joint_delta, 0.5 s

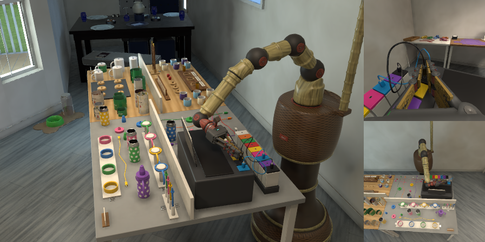R joints 10 44 46 47 73 90 42, 708 149 210, -4 98 -21, 100 4 0, 11. Torso joints 290. Base. Camera 1691 1145 1102, -50 -73 -47, -82 57 -1

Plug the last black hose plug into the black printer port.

R499510500496498494494489 B500500500
